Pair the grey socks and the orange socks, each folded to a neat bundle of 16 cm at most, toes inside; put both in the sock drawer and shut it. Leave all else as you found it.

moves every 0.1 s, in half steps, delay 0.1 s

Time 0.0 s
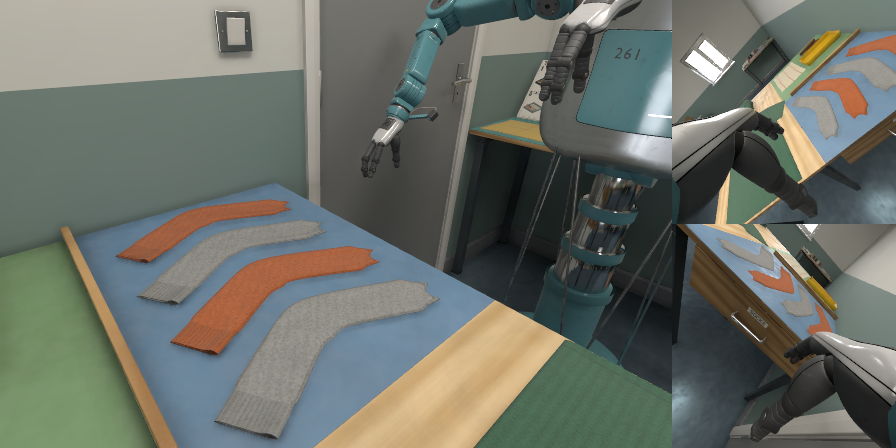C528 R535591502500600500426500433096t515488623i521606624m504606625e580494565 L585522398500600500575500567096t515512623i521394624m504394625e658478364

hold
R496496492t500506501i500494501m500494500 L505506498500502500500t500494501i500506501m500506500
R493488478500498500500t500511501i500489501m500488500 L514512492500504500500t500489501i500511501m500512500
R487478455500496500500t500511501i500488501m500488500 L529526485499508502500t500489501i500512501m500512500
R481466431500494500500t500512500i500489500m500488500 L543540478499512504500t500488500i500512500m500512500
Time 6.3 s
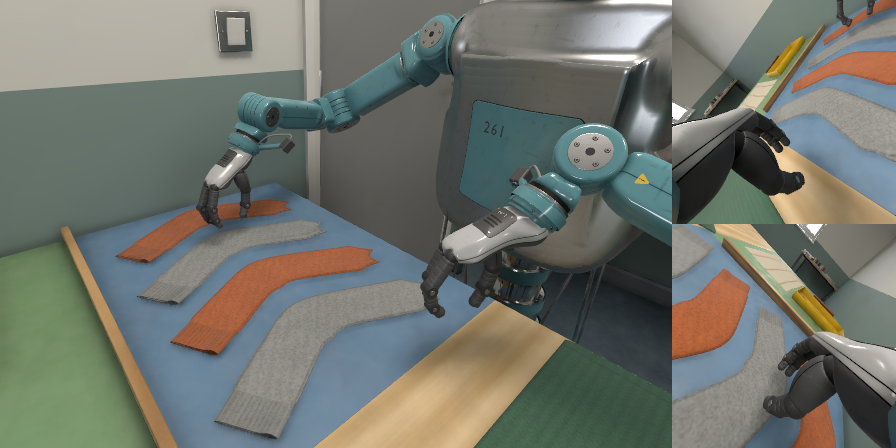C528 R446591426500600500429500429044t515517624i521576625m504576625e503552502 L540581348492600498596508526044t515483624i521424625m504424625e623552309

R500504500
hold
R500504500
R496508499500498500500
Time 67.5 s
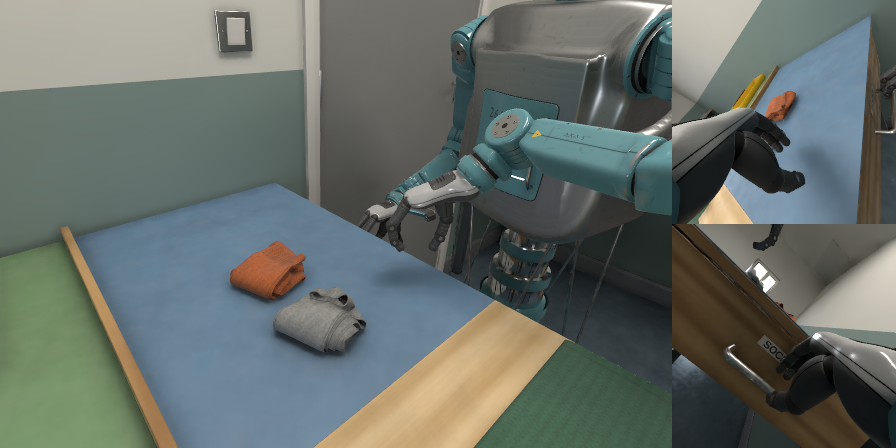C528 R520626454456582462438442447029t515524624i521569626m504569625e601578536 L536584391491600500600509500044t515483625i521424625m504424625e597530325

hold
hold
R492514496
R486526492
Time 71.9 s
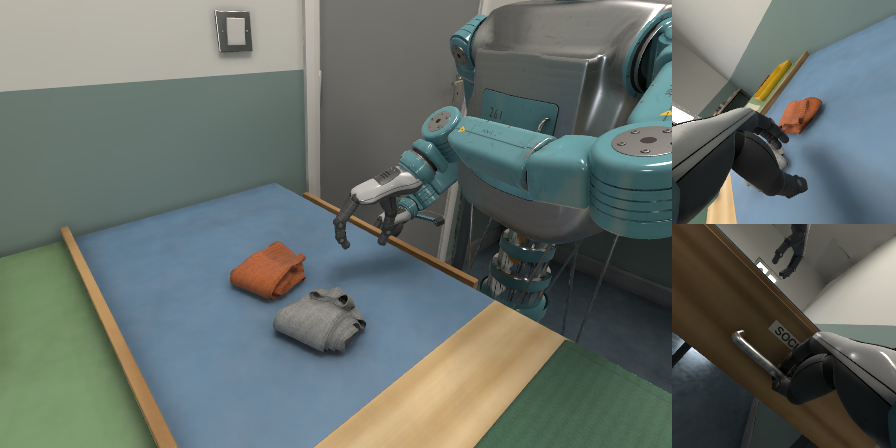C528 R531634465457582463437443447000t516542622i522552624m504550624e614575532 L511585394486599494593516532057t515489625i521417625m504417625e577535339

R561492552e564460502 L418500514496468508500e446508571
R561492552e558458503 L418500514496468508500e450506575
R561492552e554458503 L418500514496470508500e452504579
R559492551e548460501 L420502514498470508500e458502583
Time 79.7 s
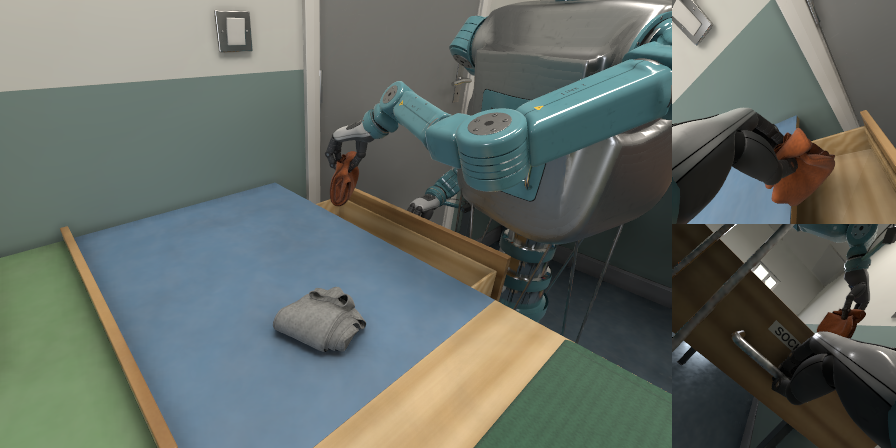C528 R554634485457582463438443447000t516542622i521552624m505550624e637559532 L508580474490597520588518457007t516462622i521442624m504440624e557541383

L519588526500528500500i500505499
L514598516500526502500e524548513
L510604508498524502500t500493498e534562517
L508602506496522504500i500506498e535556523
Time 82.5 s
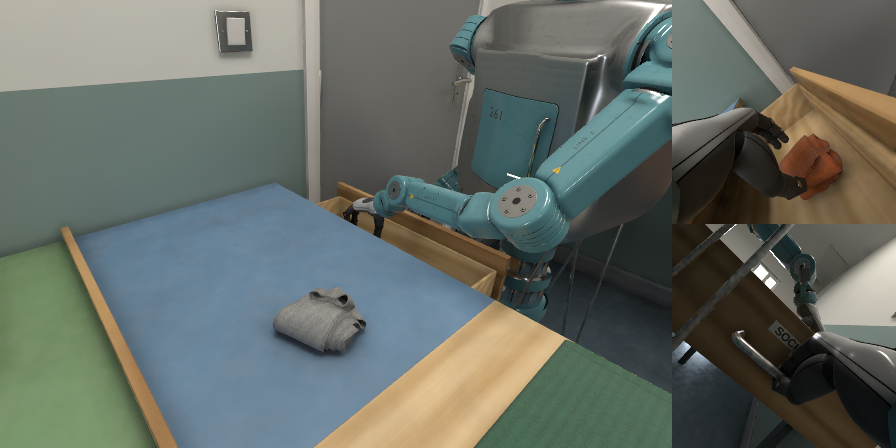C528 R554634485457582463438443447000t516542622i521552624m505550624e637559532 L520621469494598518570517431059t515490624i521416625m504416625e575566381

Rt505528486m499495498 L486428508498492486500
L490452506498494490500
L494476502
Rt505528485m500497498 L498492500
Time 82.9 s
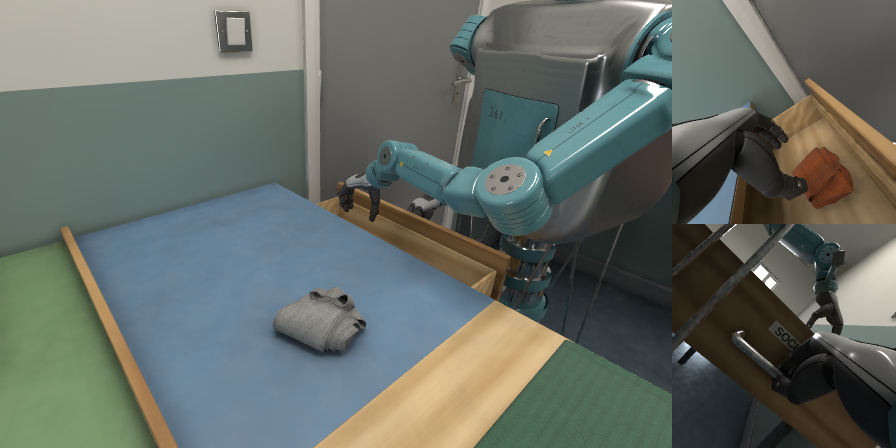C528 R554634485457582463438443447000t516542623i521552624m504550624e637559532 L518608471502599516575509434060t515490624i521416625m504416625e568559382

hold
L500500500
hold
L498492498500498500500
L494480494502492500500e494492492
L486460486502484500500e484476484
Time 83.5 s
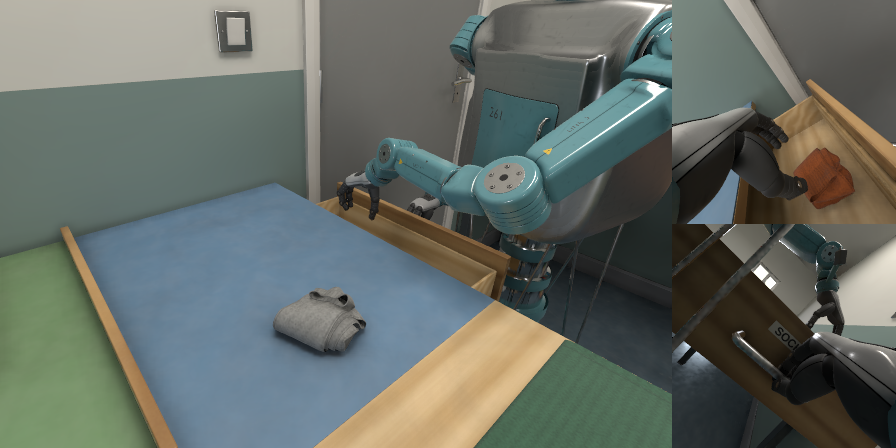C528 R554634485457582463438443447000t516542623i521552624m504550624e637559532 L517607470502599516575509434060t515490624i521416625m504416625e568558382

L482440480502474498500e482472484
L479432471502468498500e488478482
L479438457500464500500
L482456438498462502500t500502500i500498500m500498500
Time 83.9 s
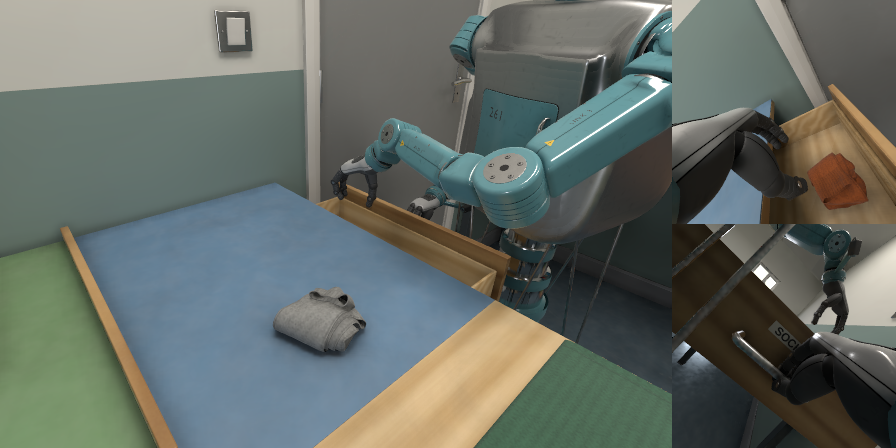C528 R554634485457582463438443447000t516542623i521552624m504550624e637559532 L514596466500598518585509448060t515490624i521416625m504416625e565554378

L488476424496464504500
L492490412494464504500
L494494410494464504500
L492494410494462504500e519500458
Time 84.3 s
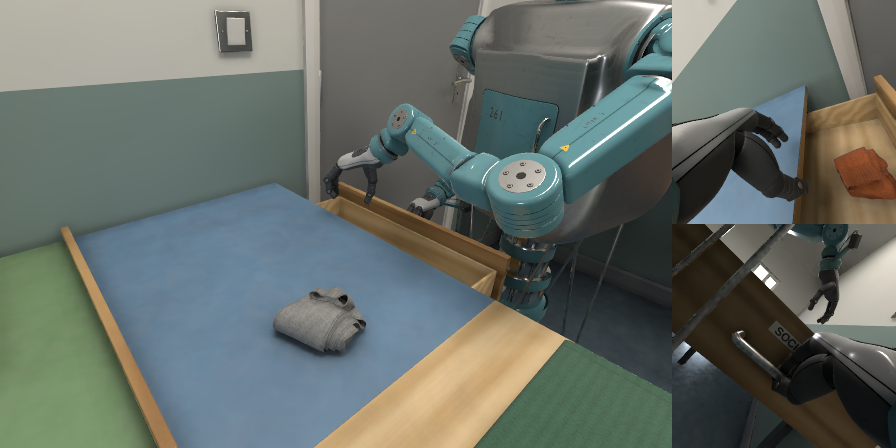C528 R554634485457582463438443447000t516542623i521552624m504550624e637559532 L510590451494599515596510473063t515492624i521414625m504414625e567554370

L492494410492464504500
L492494408492464504500
L494496410494464504500
L494496410494464504500
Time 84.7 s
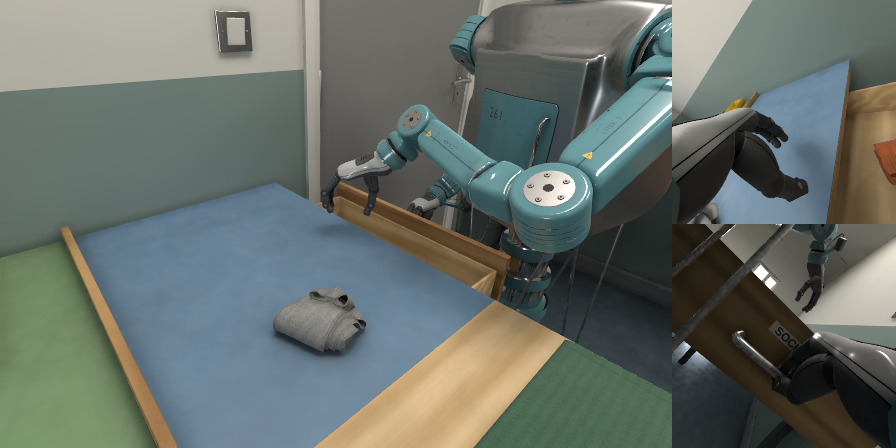C528 R554634485457582463438443447000t516542623i521552624m504550624e637559532 L508588431487599508599513499063t515492624i521414625m504414625e572554362

L492494410494464504500e517496470
L492494408494462504500e513494472
L492494410492462504500e513496474
L492494410492464504500e515496478
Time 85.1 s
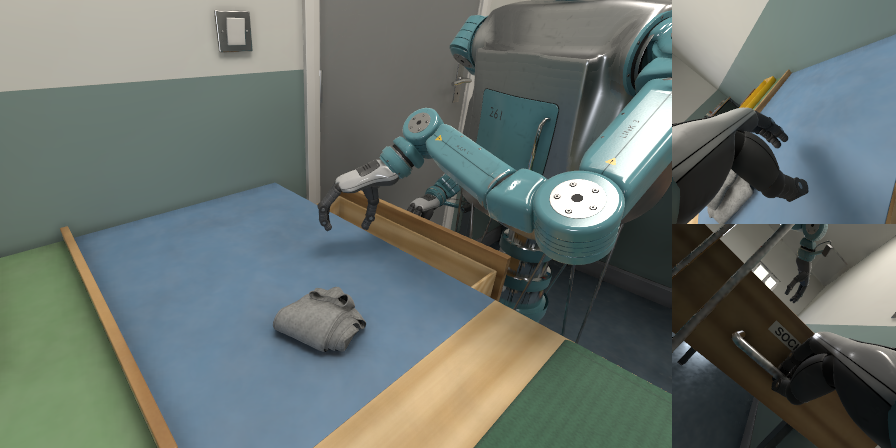C528 R554634485457582463438443447000t516542623i521552624m504550624e637559532 L506587412483599501595516525063t515492624i521414625m504414625e576554355

Rt504528486 L492494410494464506500e515494478
L492496410494464506500
L492496410494464504500
L492494412494464504500
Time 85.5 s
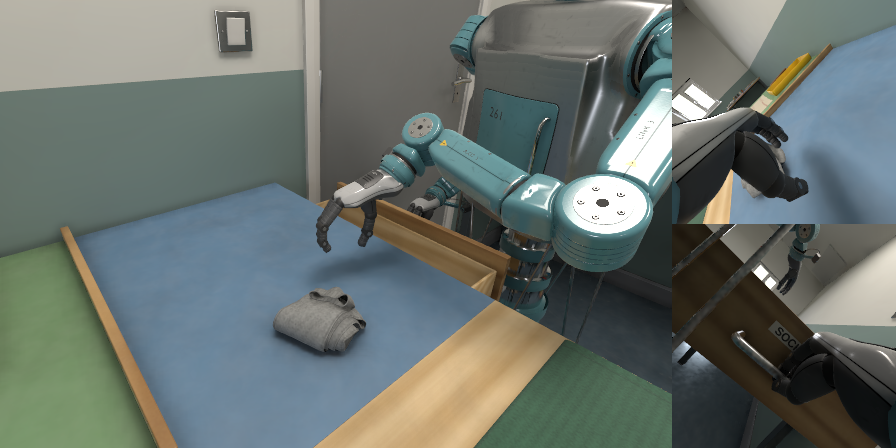C528 R554634485457582463438443447000t516542623i521552624m504550624e637559532 L504586392480598491585521548063t515492624i521414625m504414625e579553350

L492494416494464504500
L494496430494470504500e502492490
L495498450496480502500
L497498470496488502500
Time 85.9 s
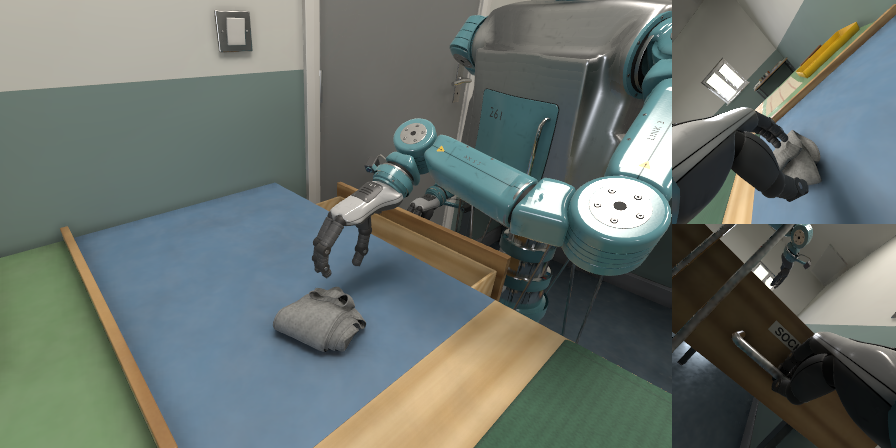C528 R554634485457582463438443447000t516542623i521552624m504550624e637559532 L503585375481597483570526567063t515492624i521414625m504414625e581553348

hold
L500498498
hold
hold
L502522502
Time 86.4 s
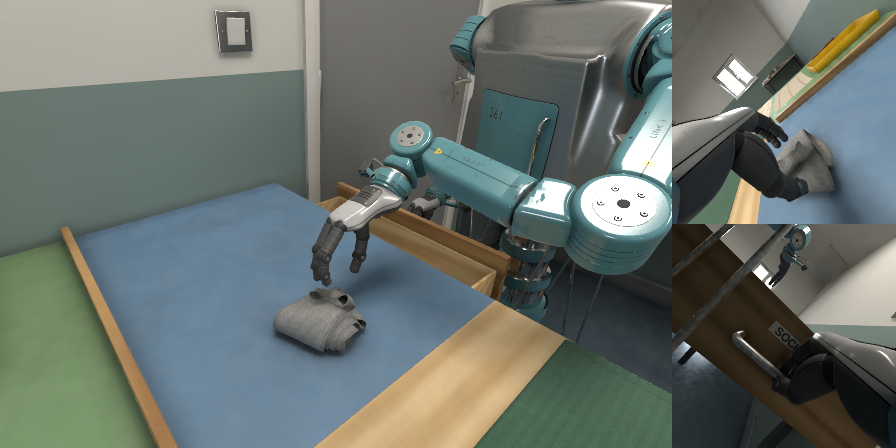C528 R554634485457582463438443447000t516542623i521552624m504550624e637559532 L502585371481596480566527570063t515492624i521414625m504414625e581552347

L502542502
L502552500502500498500
L500548500
L500538502
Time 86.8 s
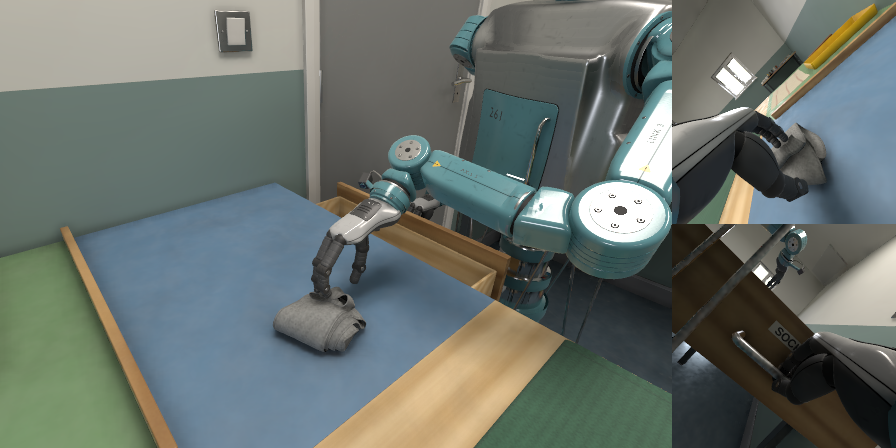C528 R554634485457582463438443447000t516542623i521552624m504550624e637559532 L502592371482596481566527570063t515492624i521414625m504414625e582555348

L500528502t500498500i500502500m500502500
L498516498498502502500t500495500i500504500m500501500
L498510496496500502500t500497500i500503500m500502500
L498504496496500504500m500501500
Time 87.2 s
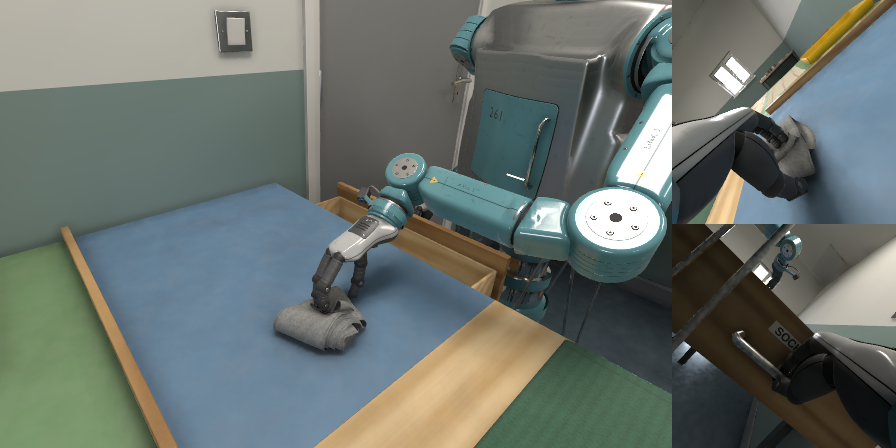C528 R554634485457582463438443447000t516542623i521552624m504550624e637559532 L502598371482596481566527570060t515490624i521416625m504415625e584557349

L498502498496500504500t500494500i500504500m500503500
L498500496496500504500t500496500m500504500
L496500496496500504500t500496500i500505500m500505500
L496500496494500504500t500497500i500504500m500504500e498496498
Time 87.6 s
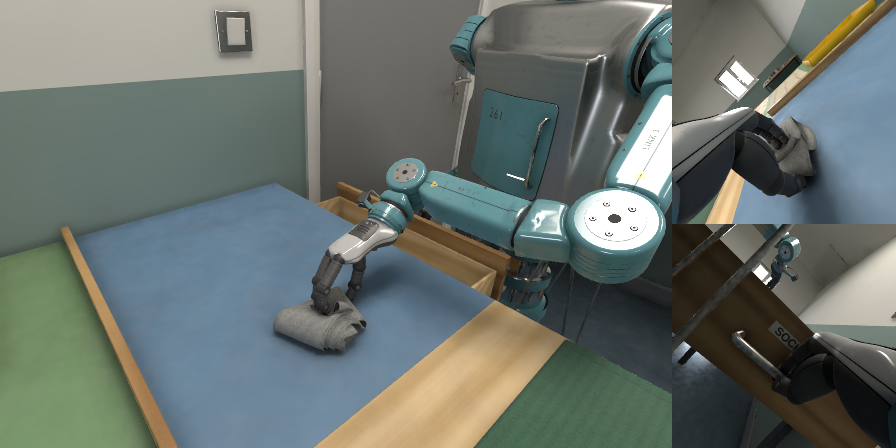C528 R554634485457582463438443447000t516542623i521552624m504550624e637559532 L501599370479595478565531569051t515485624i521420625m504418625e584557350

L498500496494500506500t500496500i500505500m500504500e498496498
L498500496494500506500i500504500m500504500
L498502496494500506500t500496500i500504500m500504500
L496502498492500508500t500496500i500504500m500504500
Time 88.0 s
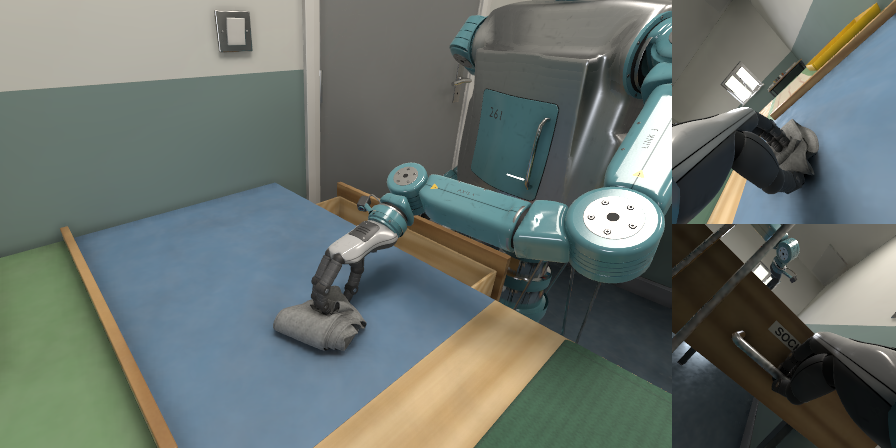C528 R554634485457582463438443447000t516542623i521552624m503550624e637559532 L500599369475593474564536568043t515482624i521425625m504424625e583557350

Rt503528486 L498502498490500508500t500496500i500504500m500504500
L498502496490500508500t500496500i500504500m500504500
L498502496488500510500t500496500i500504500m500504500
L498502498486500512500t500496500i500504500m500504501
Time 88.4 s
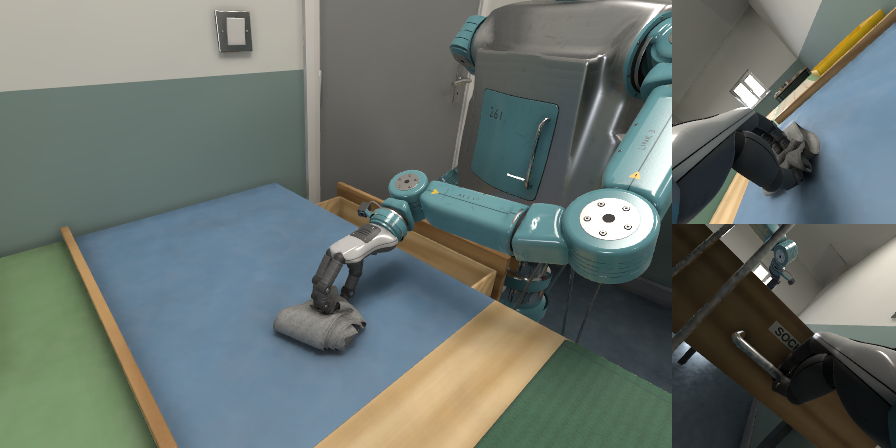C528 R554634485457582463438443447000t515542623i521552624m503550624e637559532 L500599368470590468562544565033t515477624i521430625m504429625e584558350

R500492502 L498502498486500514500t500496500i500504500m500504501
L498504496484500516500t500496500i500504500m500504500
L498504498482500516500t500496500i500504500m500504500
L498502498486500512500t500498500i500501500m500501500
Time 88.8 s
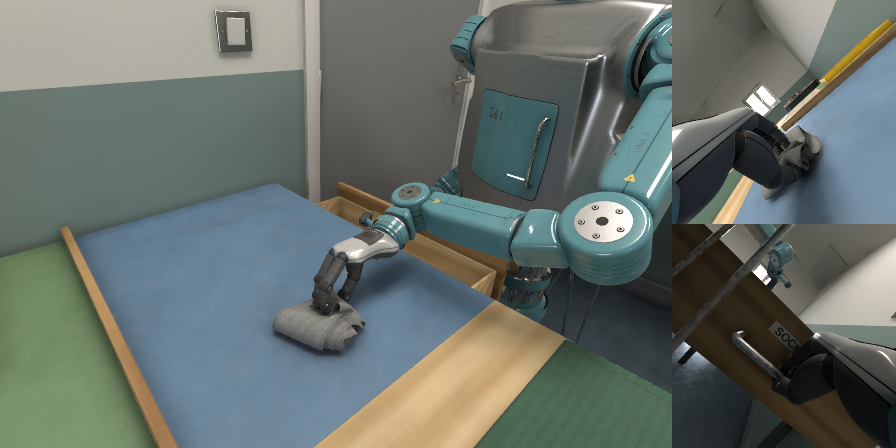C528 R554634485457582463438443447000t515541623i521552624m503550624e637559532 L499599367461582459556557560024t516473624i521434625m504433625e584560352

Lt500494499i500504499m500503499
Lt500489497i499507498m500505498
Lt500491498
Lt499501501i500500501m500501501
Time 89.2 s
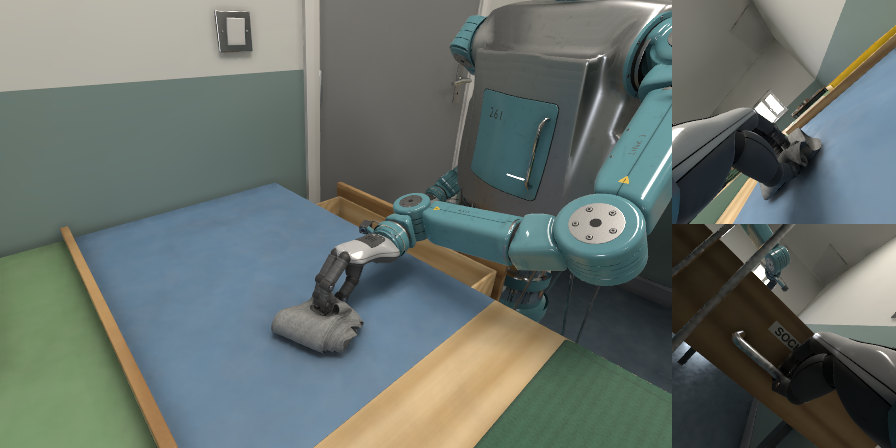C528 R554634485457582463438443447000t515541623i521552624m503550624e637559532 L498599367457577454553563556015t516467624i521438625m504436625e584561353

Lt500505501i501502501m500503501
Li500503501m500504501
Li500506500m500506500
Li500506499m500506499
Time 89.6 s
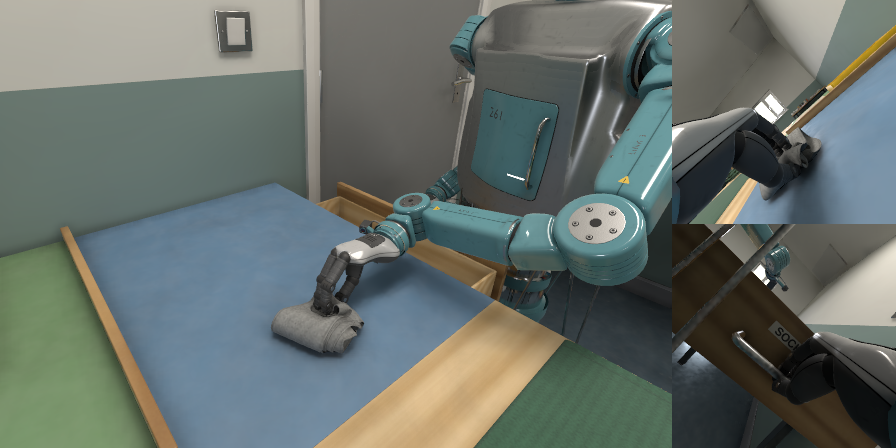C528 R554634485457582463438443447000t515541623i521552624m503550624e637559532 L498599367457578454553563556017t515471624i521440626m504439626e584561353

Li500507499m500507499
Li500506499m500507499
Li500506500m500506499
Li500506499m501507499
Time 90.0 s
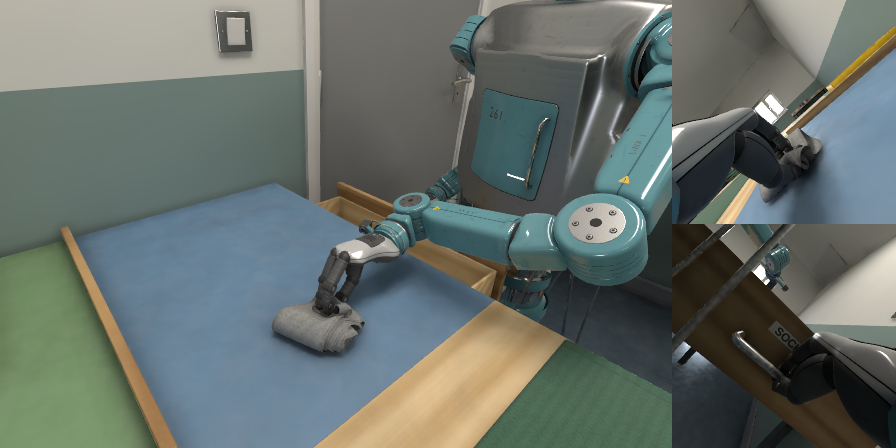C528 R554634485457582463438443447000t515541623i521552624m503550624e637559532 L498598367457577454553563556013t515472624i521445626m503444626e584561353

Li500508498m501502499
Lt500494499i499505498m501503498
L502504502t501488497i499508497m500505497
Lt501484496i498510496m500507497
Lt501484496
hold
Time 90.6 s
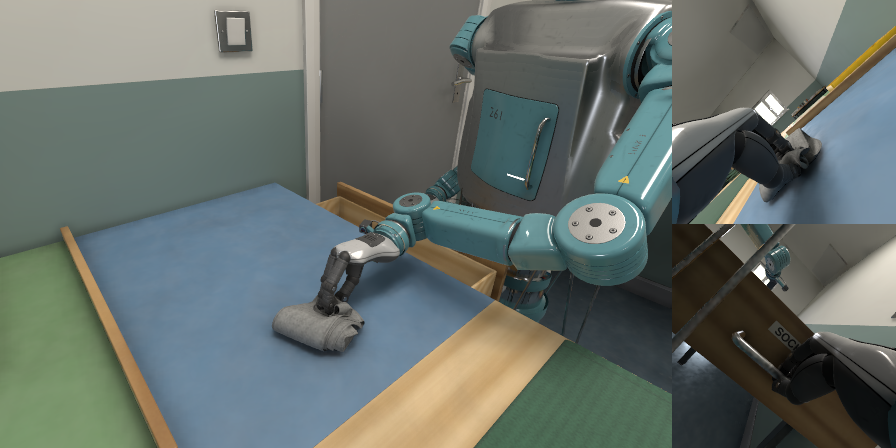C528 R554634485457582463438443447000t515541623i521552624m503550624e637559532 L498599367456577454553563556009t515471624i521448626m504446626e584561353

Lt501495499i500505498m500503499
Lt501490498i500509497m500504498
Lt501494499i500505498m500503498
Lt501489498i499508497m501505498
Lt501483495i499512495m501506497
hold
Lt501484496i499512496
hold
Lm500507497
Lt500493499i499506498m500503499
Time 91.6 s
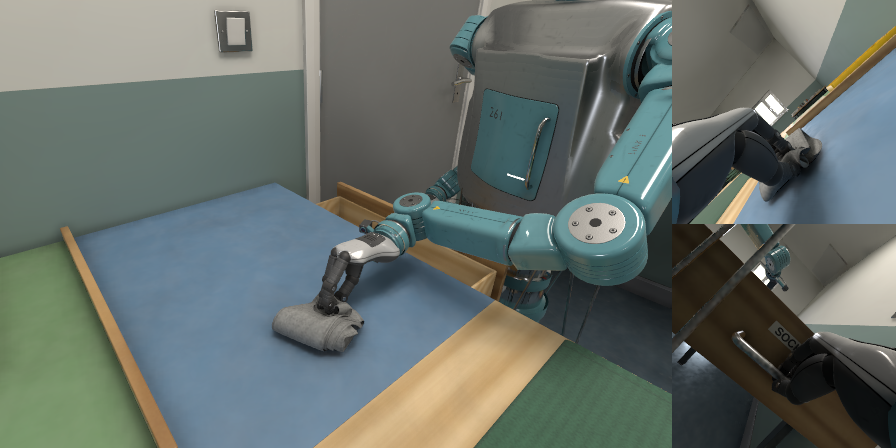C528 R554634485457582463438443447000t515541623i521552624m503550624e637559532 L498598367456577454553563556008t515470625i522448626m504446626e584561353

Lt501487497i498509497m500505498
Lt502482495i498512495m500506497
L500502500t502481495m500507497
L500492498
L498482496
L498468496e494484486
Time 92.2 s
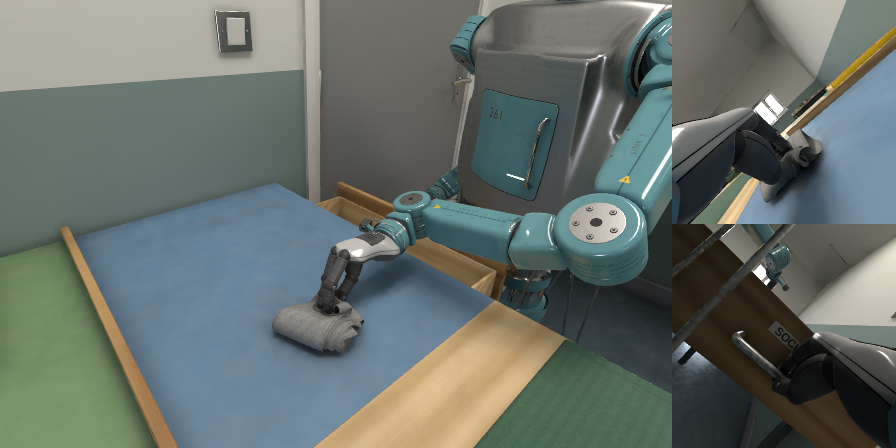C528 R554634485457582463438443447000t515541623i521552624m503550624e637559532 L498597367457578454553563556007t515469625i521447626m504446626e584561353

L498460496
L498472498
hold
L500498500500500500500
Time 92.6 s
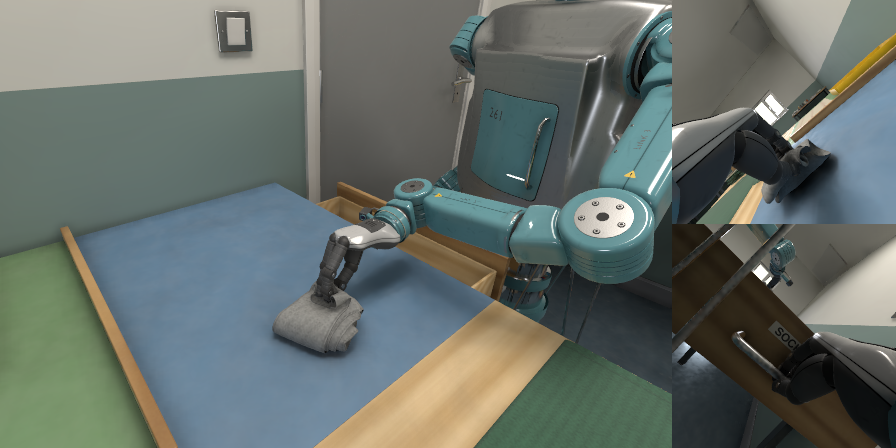C528 R554634485457582463438443447000t515541623i521552624m503550624e637559532 L498592366457578454553563556007t515469625i521447626m504446626e583558351

L500498500
hold
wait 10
L498492496504502496500
L496482494508502492500
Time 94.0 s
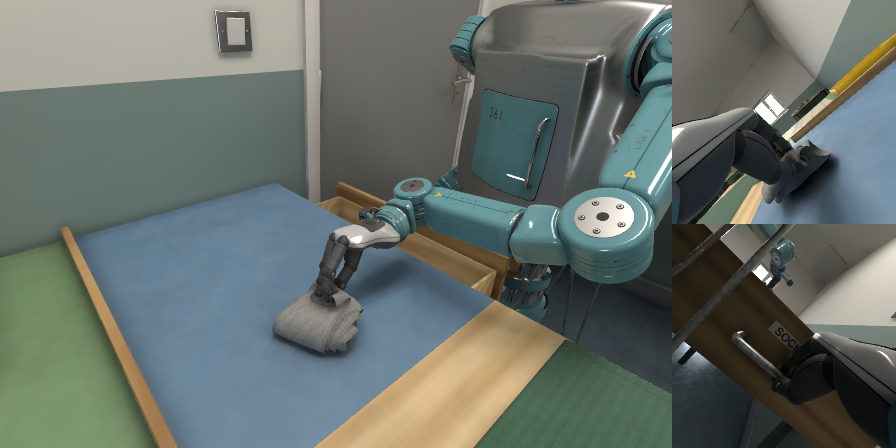C528 R554634485457582463438443447000t515541623i521552624m503550624e637559532 L498591366457578454554563556007t515469625i521447626m504446626e583558351

L492468490516504486500
L490460490521506479500
L496454500521512477500
L506456516519516480500i498513495
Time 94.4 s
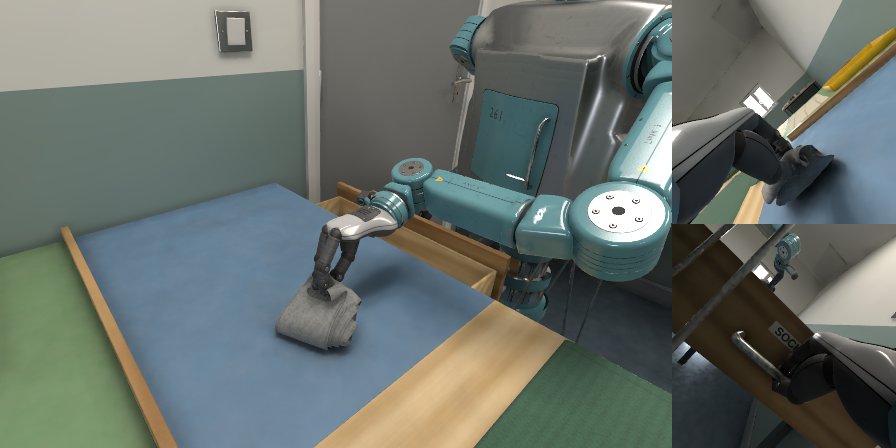C528 R554634485457582463438443447000t515541623i521552624m503550624e637559532 L496586364464586464561551561007t515469625i521448626m504446626e583554347

L521462539516524482500e501474478
L532468559512530484500e502478482
L538474569510532486500m501506497
L540478575508534488500i500513495
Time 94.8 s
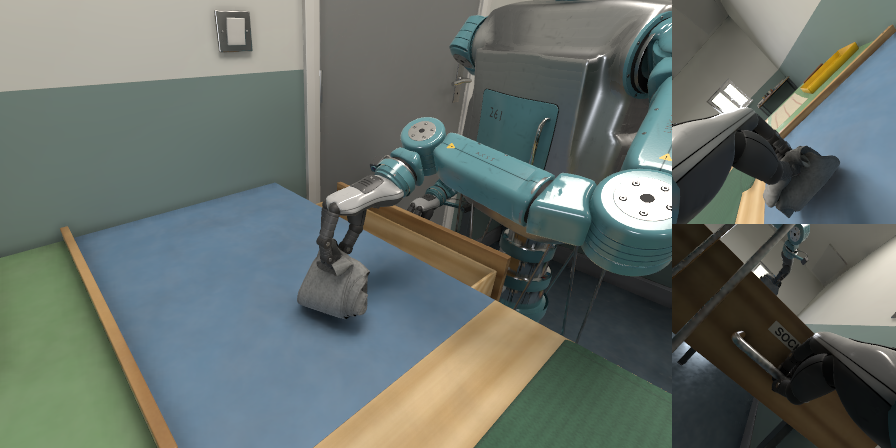C528 R554634485457582463438443447000t515541623i521552624m503550624e637559532 L500578373472594480577535554007t515469625i520448626m504447626e583548342

L540486579508536492500
L538494581508536494500
Rt503528485m501498499 L538500581508536494500e498502502
L538502583506536494500e496502504
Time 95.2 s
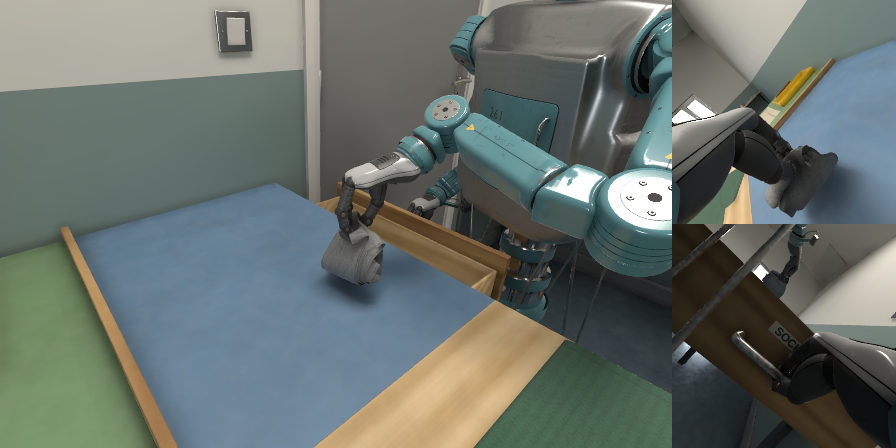C528 R554634485457582463438443447000t515541623i521552624m503550624e637559532 L509575389475596492590527534007t516470625i521448626m504448625e584549342

L538504583506538496500e496504508
Rm500496498 L538506583506538496500
L538506583506536496500
L536504583508536496500
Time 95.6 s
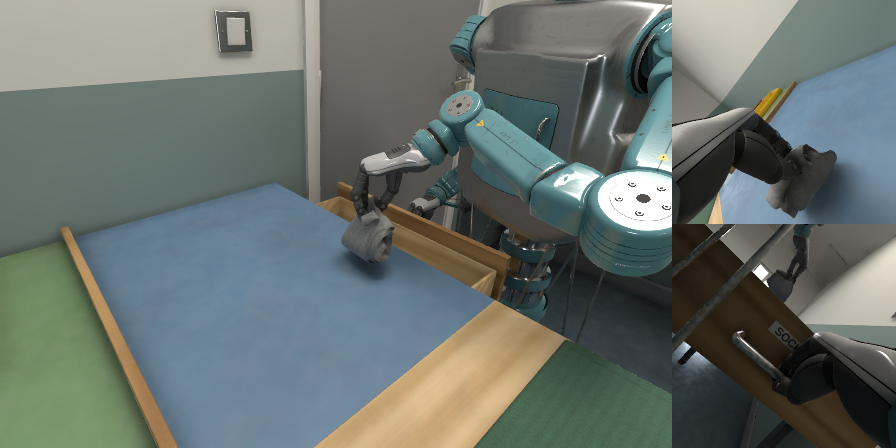C528 R554634485457582463438443447000t515542623i521552624m504551624e637559532 L517576407477597502597522510007t517470626i521448626m504448625e583550343

L536504583508538494500
L538504583506538494500
L538504583506538496500e481502522
L536506583506536496500e481502522
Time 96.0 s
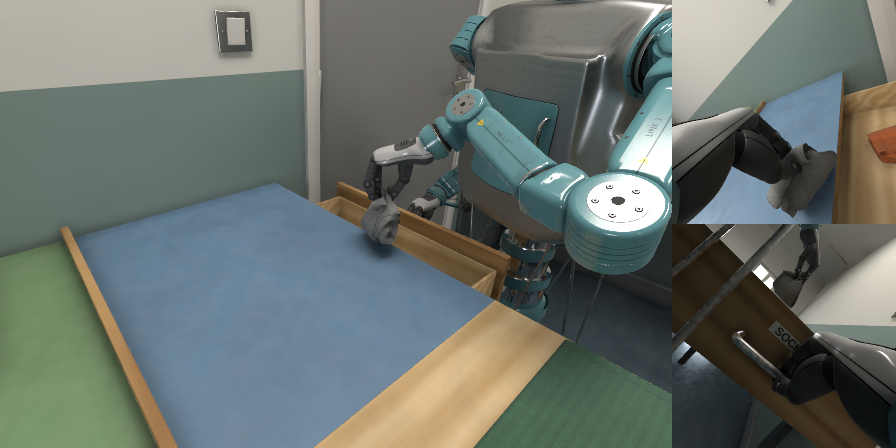C528 R554634485457582463438443447000t515542623i521552624m504550624e637559532 L525577425483598512597519484006t518470626i521448626m504448625e580552348

L536510579506536496500e483504524
L534518573506536496500
L529540557504534498500
L523566541502532498500
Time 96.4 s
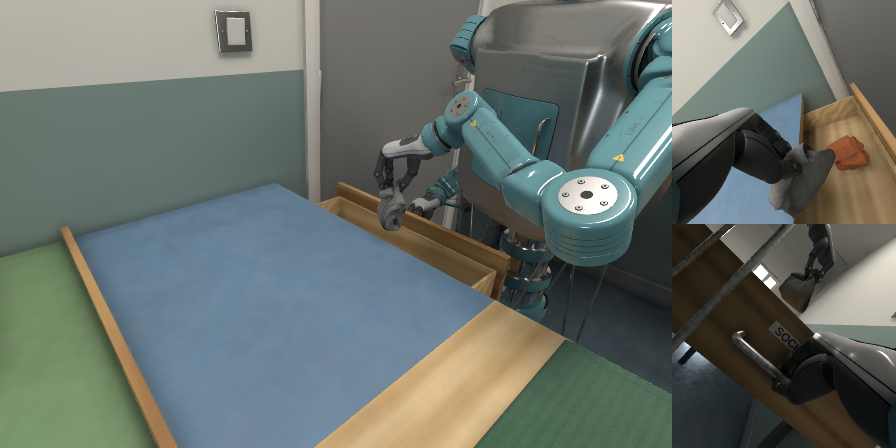C528 R554634485457582463438443447000t515542623i521552624m504550624e637559532 L532580442490598519590517460006t518470626i521448626m504449625e576553353

L519588526500528500500i499513495
L514598516500526502500t498482494
L510602510498524502500e518520500
L508602506496522504500e512516506
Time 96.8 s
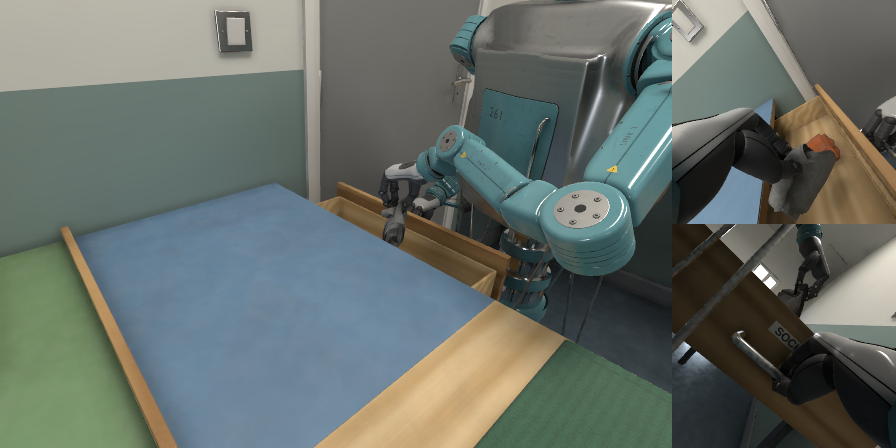C528 R554634485457582463438443447000t515542623i521552624m504550624e637559532 L537597449494598521579517442006t519469626i520448626m504449625e580558354

L504600502494518506500e512518510
L504596500496516508500e514522514
L506590494498512510500
L512580488502506512500
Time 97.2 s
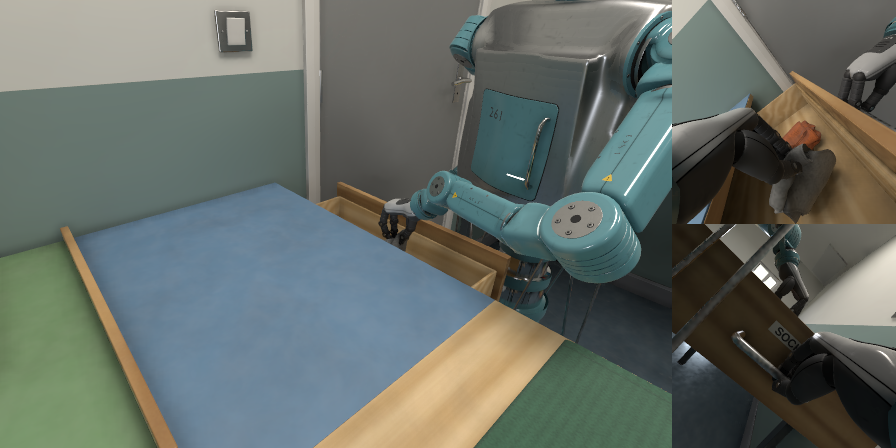C528 R554634485457582463438443447000t515542623i521552624m504550624e637559532 L538618450493598519570518431006t519469625i520448626m504449625e583562356

L521568477508502514500
L529556469512500518500
L529548465512500518500
L525542469512500516500m500504498
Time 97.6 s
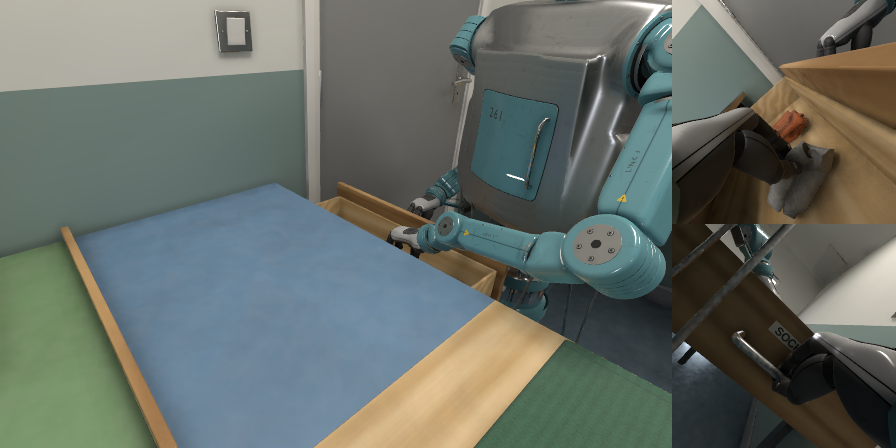C528 R554634485457582463438443447000t515542623i521552624m504550624e637559532 L541633446484596524565529430006t519469625i520448626m504449625e595570356

L519532478510500510500t497491497i500504498m500496500
L514522486506500506500t496505499i501486501m500482501
L506512492t496516499i501476499m500478500
L502506496t498518500i500478499
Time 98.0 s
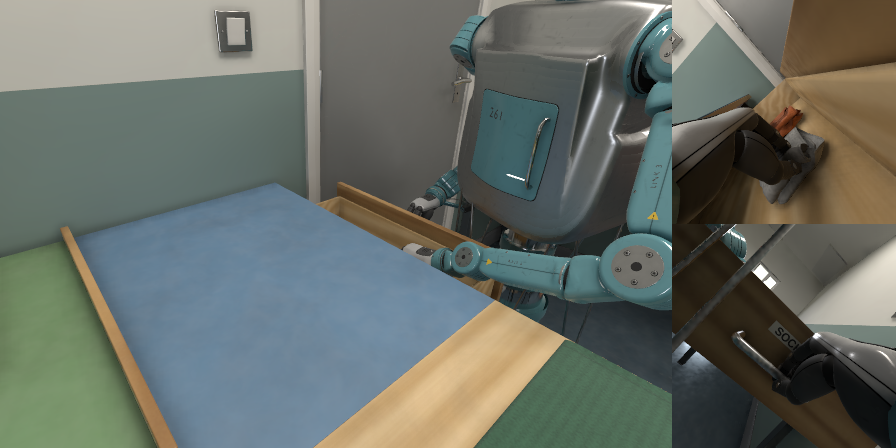C528 R554634485457582463438443447000t515542623i521552624m504550624e637559532 L545639441477592531562539432011t517469625i521444627m504442625e608574355

L502500498t499517499i500480497m500482499
Lt500507500i500487498m500486499
L502496500t500501500i500497500m500489499
L502496498i500503501m500496500
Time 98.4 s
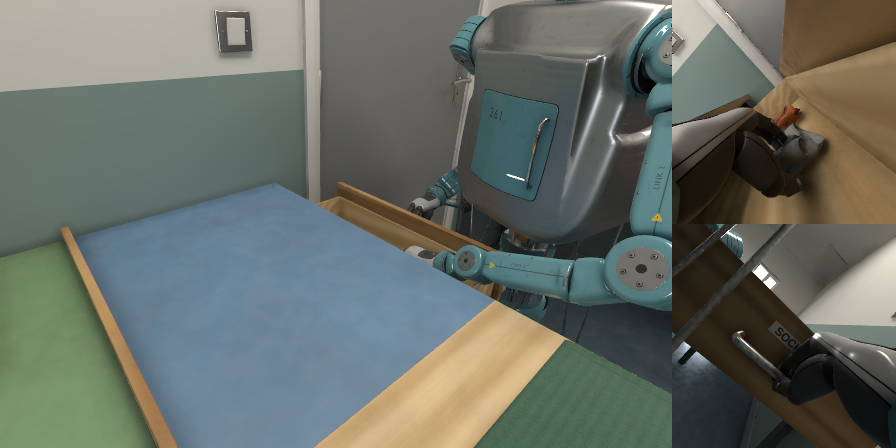C528 R554634485457582463438443447000t515542623i521552624m504550624e637559532 L546640441476592531562539432055t515488624i521417624m504418625e609575355

L502490498498500498500t500498500m500504501
L500482498494500494500m500506501
L500464498488500486500
L498446498484498480500t500504500i500496500m500498500
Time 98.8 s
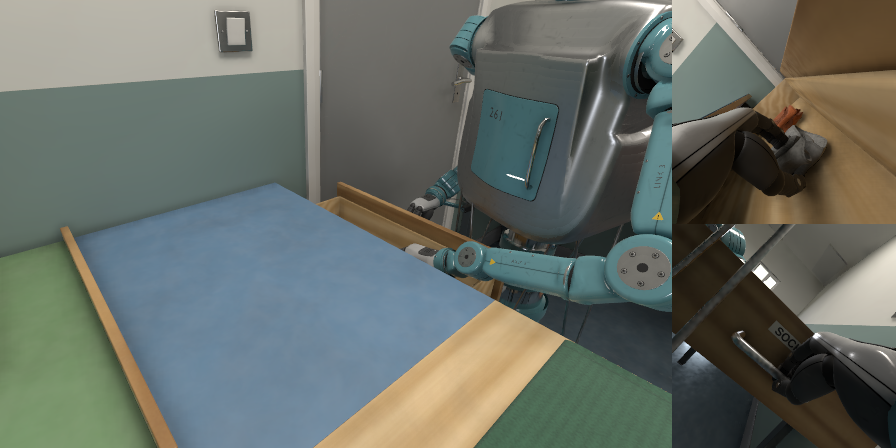C528 R554634485457582463438443447000t515542623i521552624m504550624e637559532 L546638440478593530563537431052t515486624i521420625m504418625e607573353

L496428500485496476500t500505500m500496500
L492414502487494476500i500496500e424442482
L486406506491492478500
L482408508495492480500
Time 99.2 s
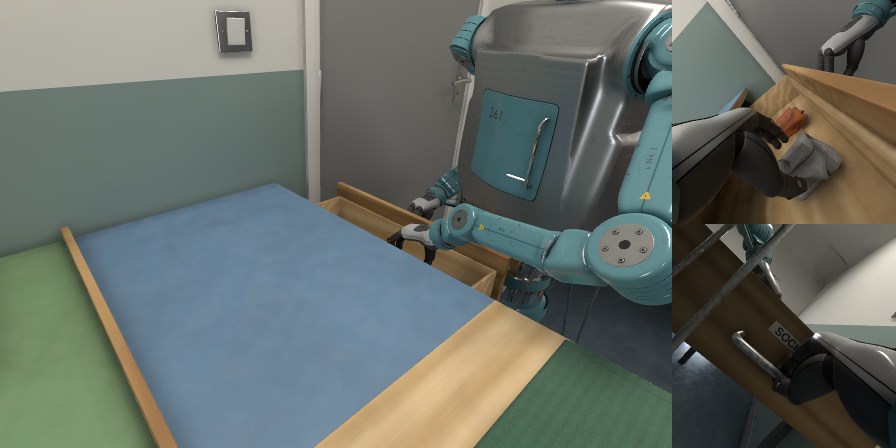C528 R554634485457582463438443447000t515542623i521552624m504550624e637559532 L546624439492598519569519431059t515490624i521416625m504416625e593563348

L486428508498492484500
L488452504498494490500
L494476502
hold
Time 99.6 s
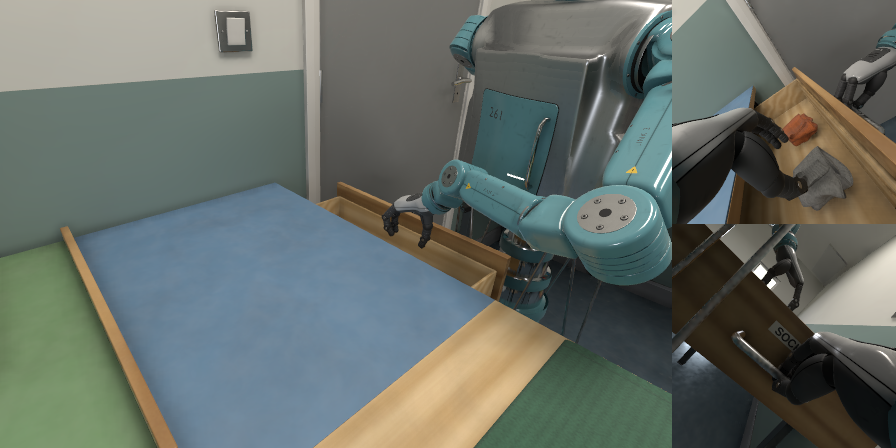C528 R554634485457582463438443447000t515542623i521552624m504550624e637559532 L543609441502599516575509434060t515491624i521416625m504416625e583555348

hold
hold
L494486498502494500500
L486470496502488500500
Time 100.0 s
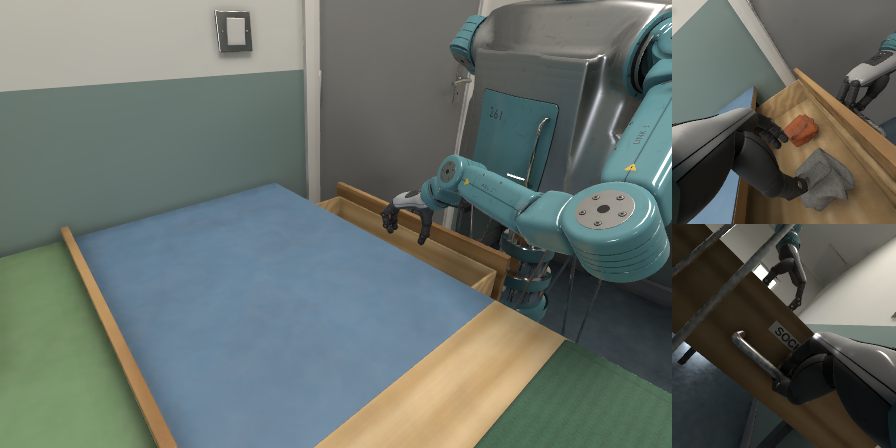C528 R554634485457582463438443447000t515542623i521552624m504550624e637559532 L543608441503599516575509435060t515491624i521416625m504416625e583555348

L476448493500480500500
L470430487500472498500
L465428475500466498500e482476494
R498492500 L467436461498466496500t500502500i500498500m500498500
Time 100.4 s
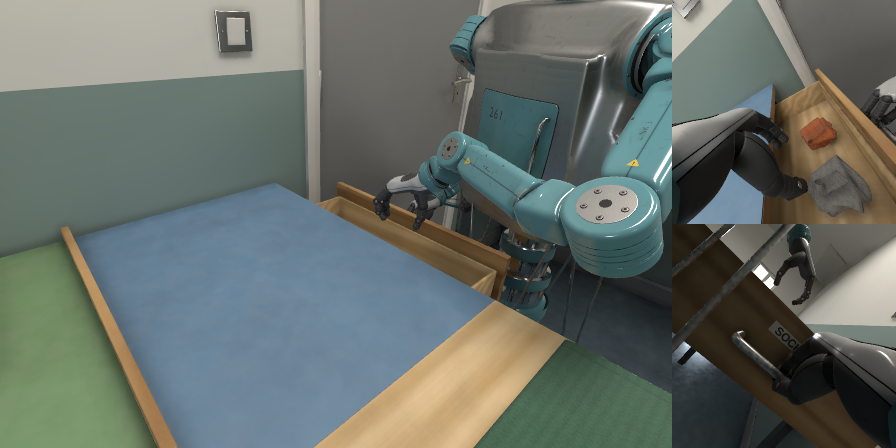C528 R554634485457582463438443447000t515542623i521552624m504550624e637559532 L537596438501599517585508448060t515491624i521416625m504416625e581553348

R488492492 L469450443494466496500t500508500i500492500m500492500
R473492479 L470462429492468496500t500513500i500487500m500487500
R451492459m500499499 L472470427492470494500t500516500i500487501m500484500
R433492444 L474472431492472494500t501514499i500487499m500486500
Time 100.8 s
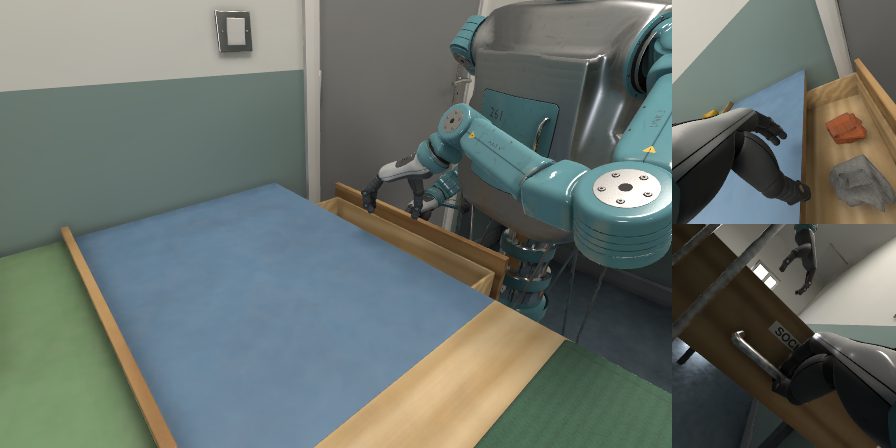C528 R551634482457582463438443447000t515541623i521550624m504549624e636561532 L530586426500599513595504470081t515501624i521405626m504405625e580547344

R420492434 L481480446494478496500m500491500
R418492432 L487488464494486498500i500496499
R418492432t502528486i498480489m501494496 L494494482
R420492434 Lt500501500
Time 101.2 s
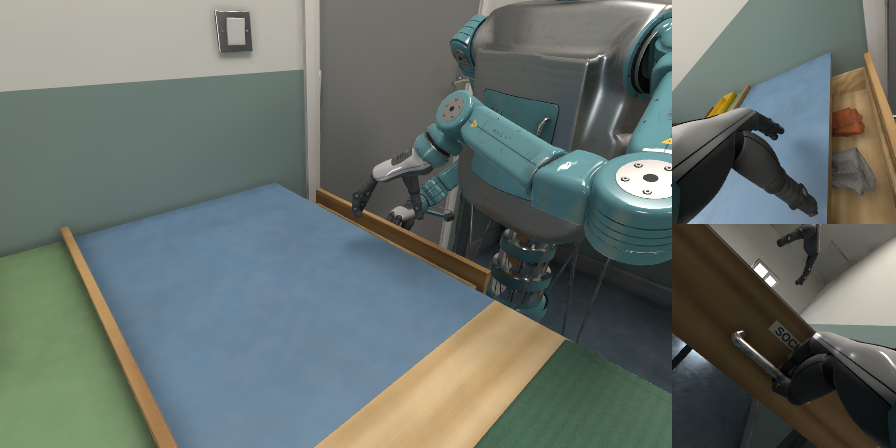C528 R536634469457582463438443447000t515541623i521550624m504549623e624570532 L527582416501600509599501484096t516511623i521395624m504394625e581544340

R428490440
R439490450
R455490463
R467490475
